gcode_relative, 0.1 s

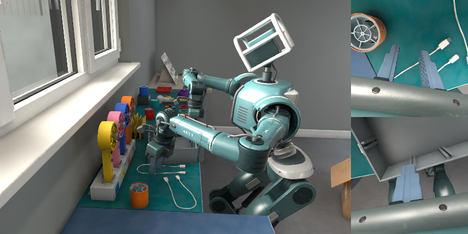R 338 -22 126, 7 0 -100, -2 -100 0, 0. L 478 284 109, 20 -15 -97, -54 -84 2, 32. Base. Camera 402 1183 631, 1 -94 -34, -100 -2 2

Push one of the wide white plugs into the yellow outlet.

T2 G91 G1 X-8.3 Y-12.2 Z-7.8 A-0.4 B-1.1 C-6.5 S32.1
